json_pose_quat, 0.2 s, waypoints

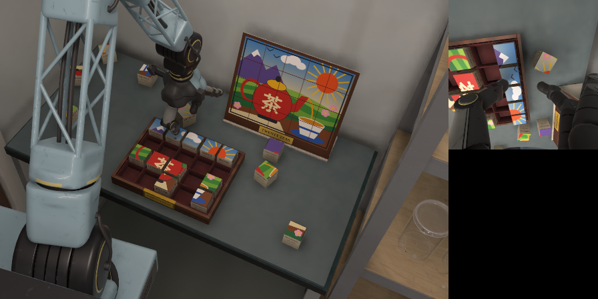R 643 -20 104, 7 -2 -100, 94 -32 8, 57, tips 0 -42 176, 30 121 160, 0 39 178, -30 121 160. Base. Camera -282 -322 1242, 60 12 -79, 27 -96 6
{"arm": {"position": [0.643, -0.020, 0.104], "rotation": [0.031, 0.812, 0.583, 0.023], "gripper": 0.057, "thumb": [0.000, -0.042, 0.176], "index": [0.030, 0.121, 0.160], "middle": [0.000, 0.039, 0.178], "ring": [-0.030, 0.121, 0.160]}, "base": [0.000, 0.000, 0.000]}

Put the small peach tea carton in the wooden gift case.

{"arm": {"position": [0.678, -0.002, 0.104], "rotation": [0.021, 0.835, 0.549, 0.013], "gripper": 0.058, "thumb": [0.000, -0.043, 0.176], "index": [0.030, 0.124, 0.158], "ring": [-0.030, 0.125, 0.157]}}
